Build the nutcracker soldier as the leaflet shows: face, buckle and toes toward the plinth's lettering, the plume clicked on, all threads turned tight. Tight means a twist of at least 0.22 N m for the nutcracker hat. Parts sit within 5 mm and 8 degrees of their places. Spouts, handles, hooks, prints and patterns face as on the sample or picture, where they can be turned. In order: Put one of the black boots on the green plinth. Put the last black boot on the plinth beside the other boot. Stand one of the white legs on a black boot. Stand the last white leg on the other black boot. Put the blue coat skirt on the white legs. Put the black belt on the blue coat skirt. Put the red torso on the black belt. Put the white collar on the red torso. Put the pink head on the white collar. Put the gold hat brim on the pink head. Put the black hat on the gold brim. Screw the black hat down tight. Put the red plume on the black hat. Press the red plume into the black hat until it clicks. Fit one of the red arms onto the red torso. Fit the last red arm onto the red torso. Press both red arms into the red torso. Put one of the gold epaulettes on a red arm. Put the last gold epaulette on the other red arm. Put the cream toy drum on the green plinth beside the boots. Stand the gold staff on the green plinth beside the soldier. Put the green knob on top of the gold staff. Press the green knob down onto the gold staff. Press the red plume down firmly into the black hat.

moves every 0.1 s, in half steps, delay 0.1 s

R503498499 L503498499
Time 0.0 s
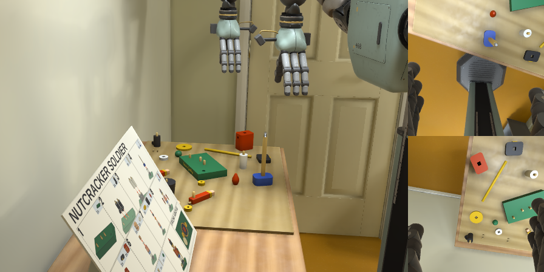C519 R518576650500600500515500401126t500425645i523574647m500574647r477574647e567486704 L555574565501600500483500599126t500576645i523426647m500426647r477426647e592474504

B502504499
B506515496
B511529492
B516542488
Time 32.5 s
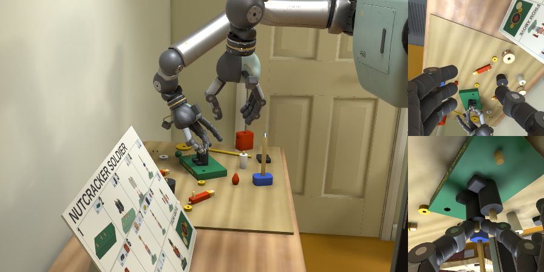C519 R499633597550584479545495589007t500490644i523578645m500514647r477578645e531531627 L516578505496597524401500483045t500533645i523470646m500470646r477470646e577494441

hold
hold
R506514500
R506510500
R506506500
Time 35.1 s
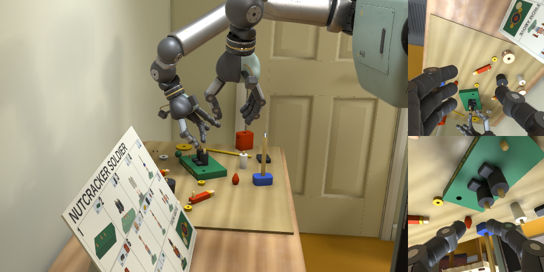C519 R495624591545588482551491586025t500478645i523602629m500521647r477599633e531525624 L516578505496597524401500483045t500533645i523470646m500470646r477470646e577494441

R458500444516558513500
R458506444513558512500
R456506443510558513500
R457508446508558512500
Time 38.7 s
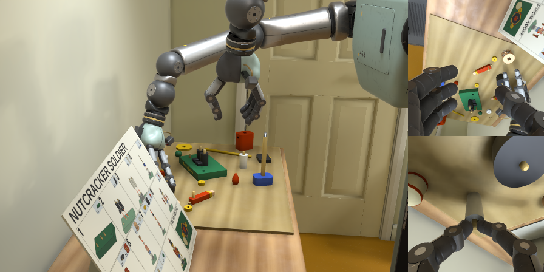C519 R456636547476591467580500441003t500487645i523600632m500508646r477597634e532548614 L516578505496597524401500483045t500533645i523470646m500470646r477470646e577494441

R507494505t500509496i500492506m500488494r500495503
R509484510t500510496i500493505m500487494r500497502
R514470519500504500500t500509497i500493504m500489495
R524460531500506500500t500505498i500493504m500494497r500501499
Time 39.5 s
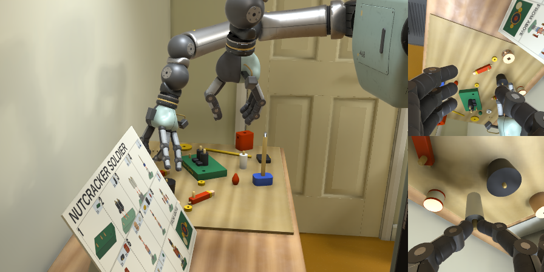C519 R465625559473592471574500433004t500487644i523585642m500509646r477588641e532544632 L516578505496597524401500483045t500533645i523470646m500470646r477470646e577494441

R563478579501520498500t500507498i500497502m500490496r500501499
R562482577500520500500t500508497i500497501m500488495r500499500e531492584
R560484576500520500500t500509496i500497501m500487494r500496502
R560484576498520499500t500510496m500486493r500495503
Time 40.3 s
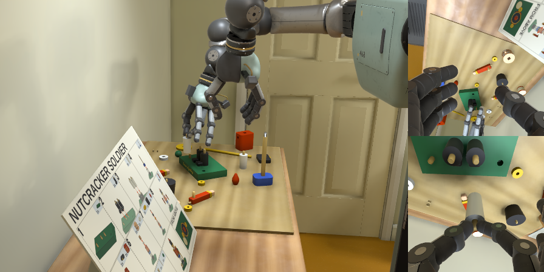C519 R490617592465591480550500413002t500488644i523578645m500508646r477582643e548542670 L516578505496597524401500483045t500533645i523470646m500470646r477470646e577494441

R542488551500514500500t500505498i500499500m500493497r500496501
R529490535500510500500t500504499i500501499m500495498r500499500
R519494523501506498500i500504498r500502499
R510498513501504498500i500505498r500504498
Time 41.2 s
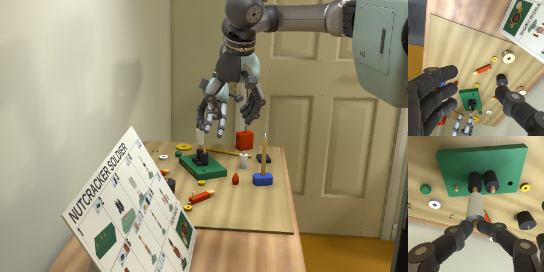C519 R499615604463592484541500409003t500487645i523583643m500508646r477583642e557541680 L516578505496597524401500483045t500533645i523470646m500470646r477470646e577494441

R505500498506500502500t500506497i500498501m500492496r500499501
R506502496506500502500t500507497i500497501m500491496r500497502
R505504498506500502500i500496502r500495502
R503508499i500496502r500496502
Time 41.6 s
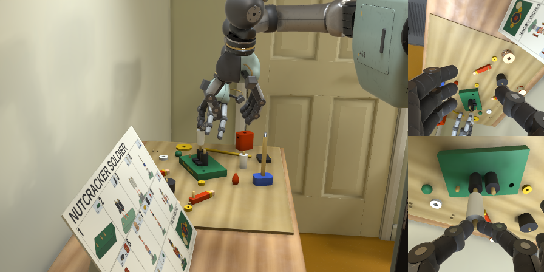C519 R499616603462592487541504409003t500488645i523581644m500508646r477582643e556541679 L516578505496597524401500483045t500533645i523470646m500470646r477470646e577494441

R503512499
R503516499e497502497
R502516501
R502518501m500490496r500499500
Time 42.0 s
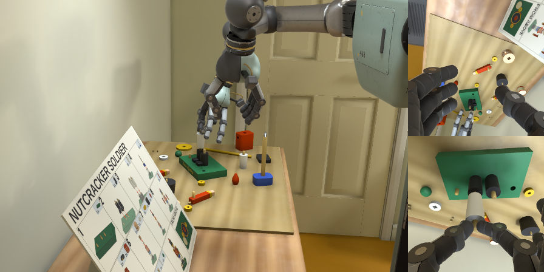C519 R499619603461591488541505409003t500488645i523578645m500508645r477579645e555541678 L516578505496597524401500483045t500533645i523470646m500470646r477470646e577494441

R502524501t500508496m500488495
R499522502t500510496m500486495
R501520503t500512495m500485494
Rt500514494m500484494
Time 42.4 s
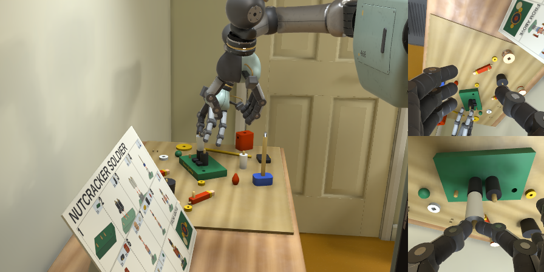C519 R499621603461591487541505409002t500487645i523578645m500507644r477578645e555542678 L516578505496597524401500483045t500533645i523470646m500470646r477470646e577494441

Rt500516493m500483493
hold
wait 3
R506510502
R506508502t500512495m500487495
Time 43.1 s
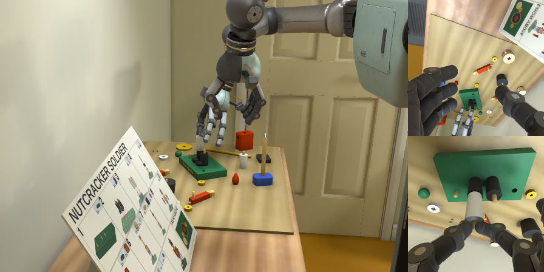C519 R499621603461591487541505409002t500487645i523578645m500506644r477578645e555543678 L516578505496597524401500483045t500533645i523470646m500470646r477470646e577494441

R506504502t500504498m500495498
R506500502t500499500m500501500
R506498502
R504496500t500499500m500501500
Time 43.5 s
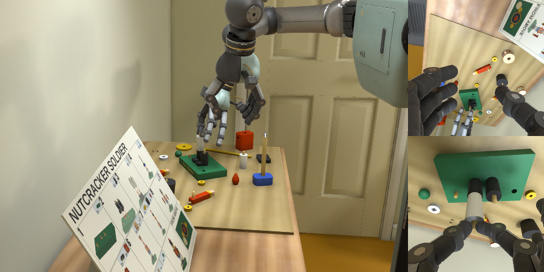C519 R499621603461591488541505409004t500486645i523578645m500507645r477578645e555542678 L516578505496597524401500483045t500533645i523470646m500470646r477470646e577494441

R504494500t500499500m500501500
R504492500t500499500
R514490502501502498500t500495500i500502499m500505500r500502499
R527488502500506496500t500492500i500513493m500510501r500512494
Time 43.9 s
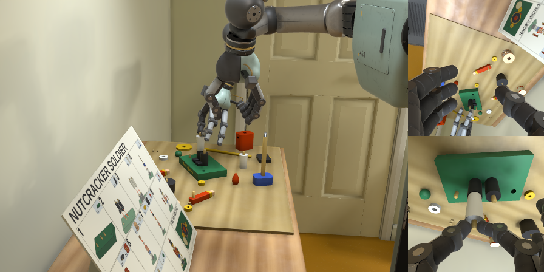C519 R500620603462592488541505409006t500485645i523578645m500508645r477578645e556542678 L516578505496597524401500483045t500533645i523470646m500470646r477470646e577494441

R545492501500512489500t500492500i500514492m500512502r500514492e493486495
R560502501499520482500i500514492r500517490e489472491
R574516499498530473500i500513491m500506501r500515490e480462479
R581528498500538468500i500511492r500511492e471460471
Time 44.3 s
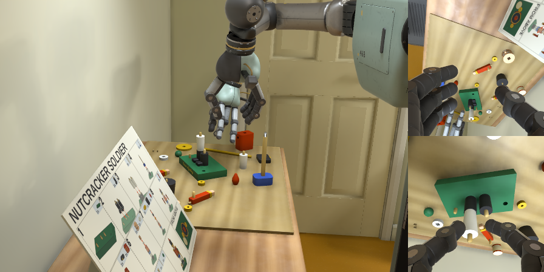C519 R510620603470595491530500404025t500477645i523593637m500520646r477593636e555539678 L516578505496597524401500483045t500533645i523470646m500470646r477470646e577494441

R577534496503540467500r500506495e469466464 Le497498503
R570532498502538468500i500504496r500502498e473468465
R558528500504532474500i500503497r500503497e478478474
R546520499504524480500i500503497e482484475
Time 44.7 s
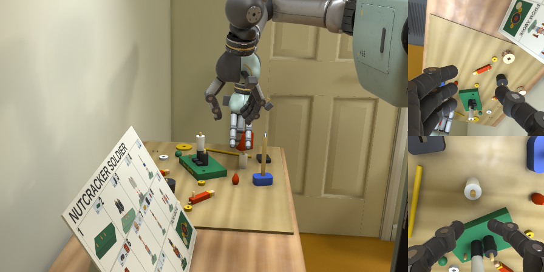C519 R527627603491600498501498400028t500477645i523600632m500522647r477599632e549531672 L516578505496597524401500483045t500533645i523470646m500470646r477470646e577494441

R530514499503516486500e487488484
R518506499501508492500e492490488
Re495494491
hold
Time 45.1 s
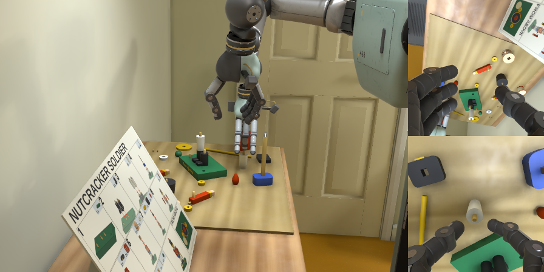C519 R532630603500600500491501400028t500477645i523600632m500522647r477600632e547528668 L516578505496597524401500483045t500533645i523470646m500470646r477470646e577494441

hold
hold
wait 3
R499508504
R496516505t500502500i500503497m500498500r500503497
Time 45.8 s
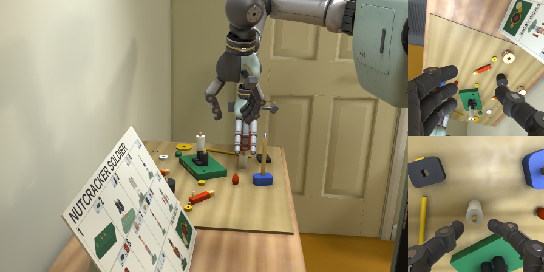C519 R532630603500600500491500400028t500477645i523600632m500522647r477600632e546527668 L516578505496597524401500483045t500533645i523470646m500470646r477470646e577494441

R498520506t500505500m500495500
R501522503499500502500
R502516501t500501500m500499500
R502508501t500505499i500502498m500494498r500502498
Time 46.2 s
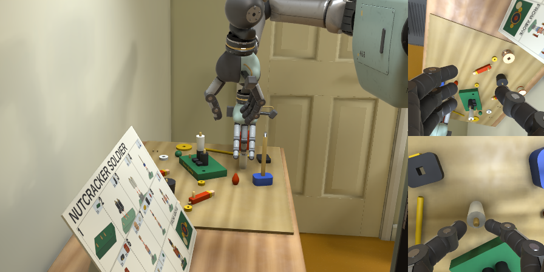C519 R532634604500600500491500400020t500480645i523599632m500518647r477599632e546530668 L516578505496597524401500483045t500533645i523470646m500470646r477470646e577494441

R502504501t500502500i500504497m500499500r500504497
R503504499t500505500m500496500
Rt500505500m500497501
R500500500t500505500
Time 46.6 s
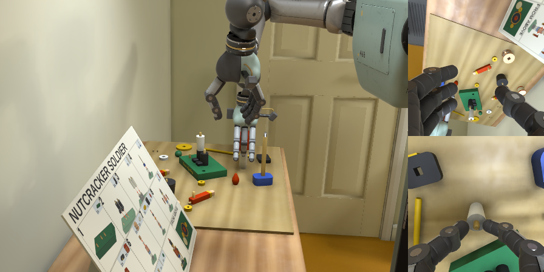C519 R531636604500600500491500400013t500484645i523602630m500515646r477602630e546531667 L516578505496597524401500483045t500533645i523470646m500470646r477470646e577494441

Rt500505500m500496500
R502500501t500505500m500495500
Rt500499500m500495500
Rt500503499i500499501m500494498r500499501
Rt500507497i500496504m500488495r500495504
Rt500512495i500494505m500484492r500494505
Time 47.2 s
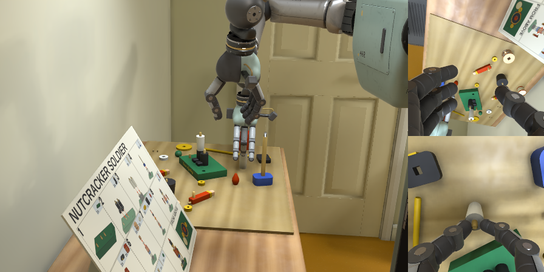C519 R531635603499600500491500400009t500486645i523603629m500512647r477603629e546531668 L516578505496597524401500483045t500533645i523470646m500470646r477470646e577494441

Ri500493506r500494505
R504494501t500512495i500492506m500483492r500494505
R502486501500502500500i500494504r500494505
R494470498500508500500i500495503r500493505
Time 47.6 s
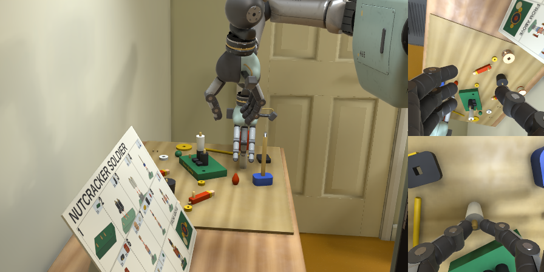C519 R531635604500600500491500400008t500487645i523593637m500512647r477595635e546530668 L516578505496597524401500483045t500533645i523470646m500470646r477470646e577494441

R488460497500518500500i500495503r500493505
R476454495500532500500i500494504r500496503
R465454490501542498500i500493504r500496502e492470484
R453460488500550500500r500499501e487458473
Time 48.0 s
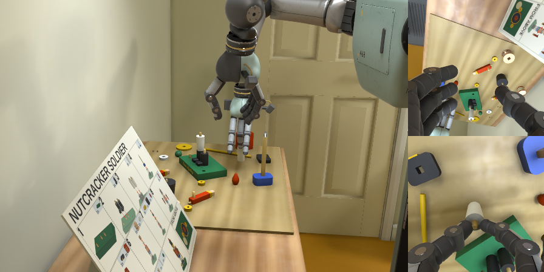C519 R528628603500600500477500403008t500487645i523588640m500512647r477589640e547527668 L516578505496597524401500483045t500533645i523470646m500470646r477470646e577494441

R447466487500558500500e485466468
R441472485500562500500i500498501r500498501e483480467
R441478485500558500500i500497501r500499500e482484465
R441478487500556500500e483480463
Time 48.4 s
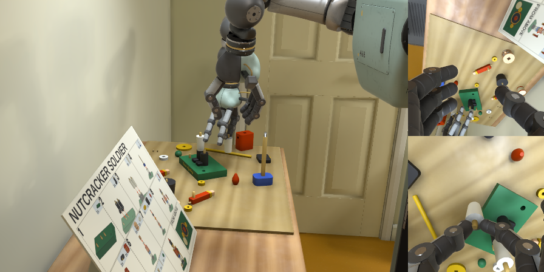C519 R517620600500600500439500420008t500487645i523582643m500512647r477588641e544520662 L516578505496597524401500483045t500533645i523470646m500470646r477470646e577494441

R444480488500552500500r500498501e483488463
R455484488500546500500i500498501r500495502e485496468
R467488491499536502500e488500476
R478492495499524502500
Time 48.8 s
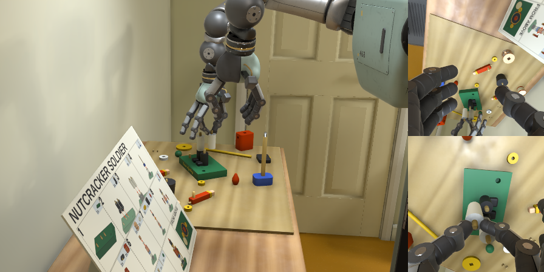C519 R504617597501600501414501450008t500487645i523579644m500512647r477585642e541517655 L516578505496597524401500483045t500533645i523470646m500470646r477470646e577494441

R488494497499512502500r500495502
R496496500500504500500
hold
hold
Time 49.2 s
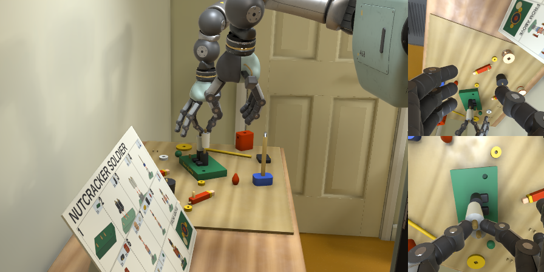C519 R501615596500600500408500461008t500487645i523578645m500512647r477579644e540517653 L516578505496597524401500483045t500533645i523470646m500470646r477470646e577494441

hold
R502502501501500503500t500514494m500478489
R502504501500502504500t500515493m500477488
R502504501500500504500
R502506501500500504500
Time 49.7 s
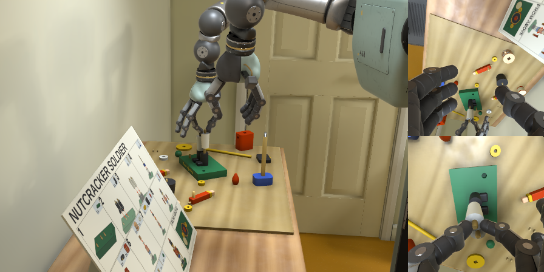C519 R500616596499600501408499461008t500487645i523578645m500512647r477577645e540518653 L516578505496597524401500483045t500533645i523470646m500470646r477470646e577494441

R502510501
R502514501
R502516501
R502518501
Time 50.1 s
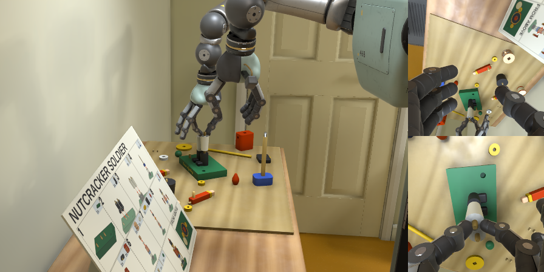C519 R500618596497600501408498461008t500487645i523578645m500513647r477577645e540519653 L516578505496597524401500483045t500533645i523470646m500470646r477470646e577494441

R502520501
R504522501
R503522503
R501520503
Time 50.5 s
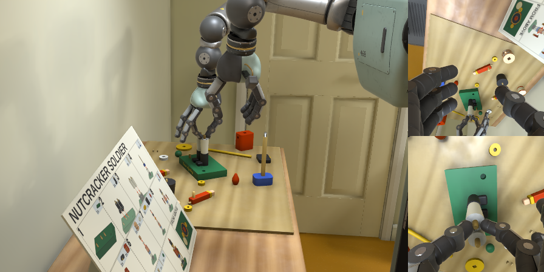C519 R500621596497600501408497461008t500488644i523578645m500513647r477577645e539520653 L516578505496597524401500483045t500533645i523470646m500470646r477470646e577494441

hold
hold
hold
hold
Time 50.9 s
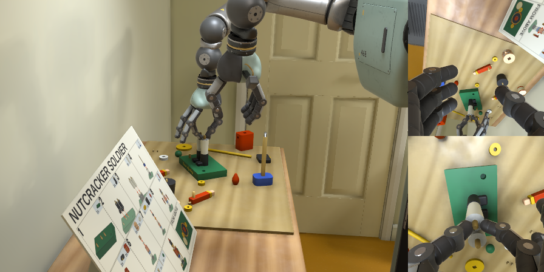C519 R500621596497600501408497461008t500488644i523578645m500513647r477577645e539521653 L516578505496597524401500483045t500533645i523470646m500470646r477470646e577494441

R501516503
R501514503
R502510501r500501500
R502506501t500510496i500506497m500483492r500507497
R502502501t500501499i500514492m500494497r500517491
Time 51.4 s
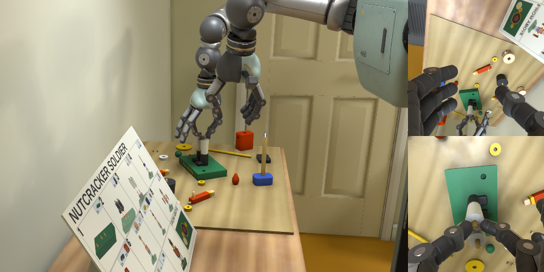C519 R500621596497600501408498461008t500487644i523579645m500513647r477579645e539521653 L516578505496597524401500483045t500533645i523470646m500470646r477470646e577494441

R502500501t500495500i500523485m500503499r500518488
R502496501t500494501m500504500r500517488
R503494499t500494501m500505500r500511491
R504490500i500505495m500503501
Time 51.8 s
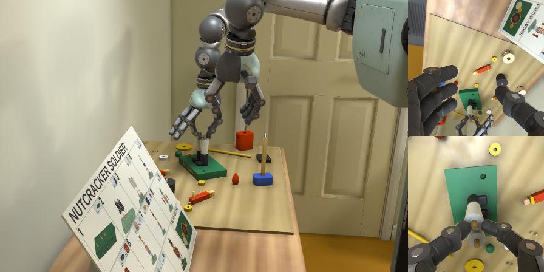C519 R500620596497600501408498461013t500484645i523599632m500515646r477597633e539520653 L516578505496597524401500483045t500533645i523470646m500470646r477470646e577494441

R512482498500496500500t500495500m500505500r500504497
R520474493500490500500t500493500m500507500
R535468484500476500500m500507500e504478500
R550466477500462500500t500495500i500501500e505474498
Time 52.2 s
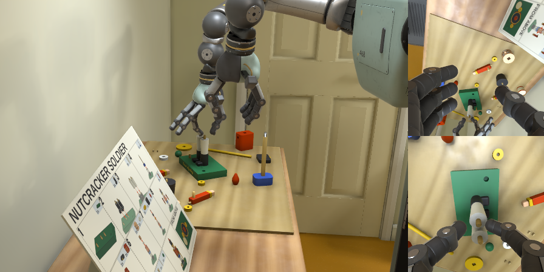C519 R504615594497600501412498453027t500477645i523602629m500522646r477603629e540517654 L516578505496597524401500483045t500533645i523470646m500470646r477470646e577494441

R564470470501448498500i500500501e503474493
R569478468501438498500i500500501e501476487
R572482466503434499500
R574484465503434499500
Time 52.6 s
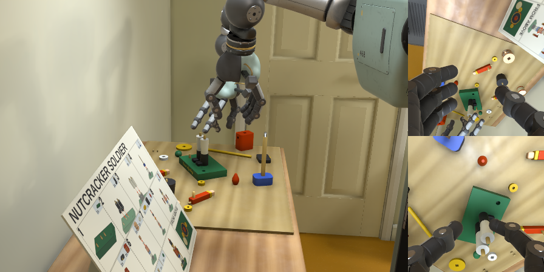C519 R516611588497600500435498424032t500474645i523603629m500524647r477603629e541513653 L516578505496597524401500483045t500533645i523470646m500470646r477470646e577494441

R574484465501432498500
R574484465501432498500i500501499
R571486468501436498500e496480473
R567486469501440498500
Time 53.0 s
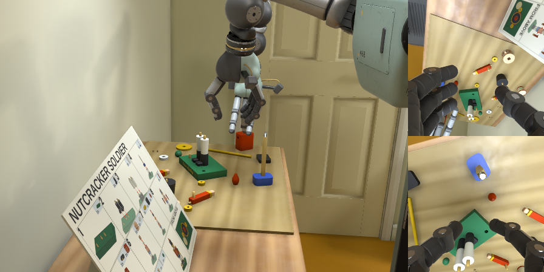C519 R532607581498600500481500402032t500474645i523601630m500524647r477603629e540509649 L516578505496597524401500483045t500533645i523470646m500470646r477470646e577494441

R558486474501450498500i500502498
R548490478499458497500
R531494487499472497500
R518496492501484498500
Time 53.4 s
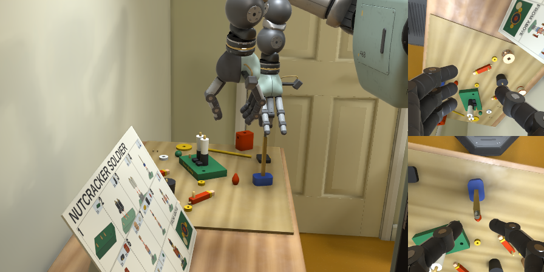C519 R543605575499600500517500402032t500474645i523601631m500524647r477603629e540505643 L516578505496597524401500483045t500533645i523470646m500470646r477470646e577494441

hold
hold
hold
R499508504500502500500
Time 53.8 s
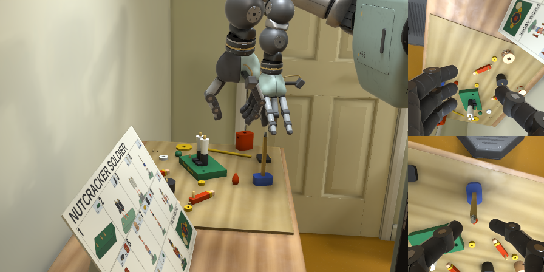C519 R545605574500600500522500402032t500474645i523601631m500524647r477603629e539505642 L516578505496597524401500483045t500533645i523470646m500470646r477470646e577494441

R495522507498504499500
R498538506
R500552504e489530491
R501560503
